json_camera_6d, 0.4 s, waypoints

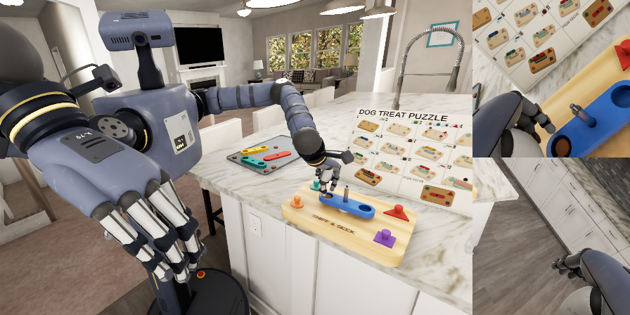R -97 92 254, 9 91 40, 94 6 -35, 96, tips 15 -12 123, 21 106 124, 4 106 125, -13 107 122, -28 104 102. L 293 104 718, 9 91 40, -76 32 -56, 18, tips 14 -24 125, 15 -70 126, 6 -43 71, -10 -41 64, -22 -40 58. Base. Camera 1409, -9 -91 -40
{"right": {"position": [-0.097, 0.092, 0.254], "rotation": [0.340, -0.408, 0.847, 0.936, 0.057, -0.348], "gripper": 0.096, "thumb": [0.015, -0.012, 0.123], "index": [0.021, 0.106, 0.124], "middle": [0.004, 0.106, 0.125], "ring": [-0.013, 0.107, 0.122], "little": [-0.028, 0.104, 0.102]}, "left": {"position": [0.293, 0.104, 0.718], "rotation": [0.638, 0.253, -0.727, -0.765, 0.321, -0.558], "gripper": 0.018, "thumb": [0.014, -0.024, 0.125], "index": [0.015, -0.070, 0.126], "middle": [0.006, -0.043, 0.071], "ring": [-0.010, -0.041, 0.064], "little": [-0.022, -0.040, 0.058]}, "base": [0.000, 0.000, 0.000]}

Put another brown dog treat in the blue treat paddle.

{"right": {"position": [-0.097, 0.092, 0.254], "rotation": [0.340, -0.408, 0.847, 0.936, 0.057, -0.348], "gripper": 0.096, "thumb": [0.015, -0.012, 0.123], "index": [0.021, 0.106, 0.124], "middle": [0.004, 0.106, 0.125], "ring": [-0.013, 0.107, 0.122], "little": [-0.028, 0.104, 0.102]}, "left": {"position": [0.321, 0.023, 0.846], "rotation": [0.643, 0.249, -0.724, -0.760, 0.324, -0.564], "gripper": 0.018, "thumb": [0.015, -0.024, 0.125], "index": [0.015, -0.069, 0.126], "middle": [0.006, -0.043, 0.074], "ring": [-0.010, -0.041, 0.066], "little": [-0.021, -0.040, 0.059]}, "base": [0.000, 0.000, 0.000]}
